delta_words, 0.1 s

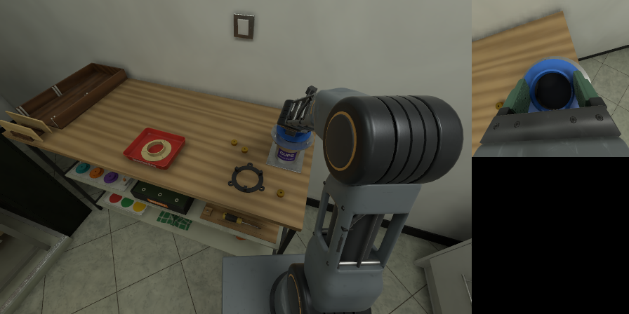R 211 488 563, 31 70 65, 90 0 -43, 74. Base. Head -2 50. Camera 661, 0 77 64, 100 0 0

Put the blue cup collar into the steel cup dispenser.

R down 1 near 1 close 14 B500500500 E501500
